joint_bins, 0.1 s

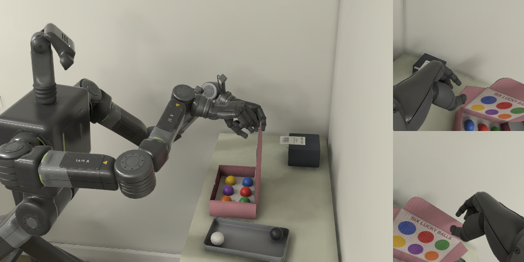R joints 94 3 -74 86 16 -87 73, 626 81 1064, 57 0 -82, 82 0 57, 13, tips 15 27 124, 15 66 125, 7 44 75, -10 41 66, -21 39 60. L joints 43 21 9 96 46 -74 47, 632 271 976, 37 -78 -50, -90 -43 0, 12, tips 15 -28 124, 15 -66 126, 7 -43 74, -10 -40 66, -21 -39 59. Torso joints 211. Base. Camera 746 -1181 1727, -19 87 -46, 98 19 -5

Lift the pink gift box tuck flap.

128 128 128 127 128 129 128 35 128 128 128 128 128 128 128 128 128 128 128 128 128 128 128 128 128 128 128 128 128 128 33 128 128 128 128 128 128 128 128 128 128 128 128 128 128 128 128 128 128 128
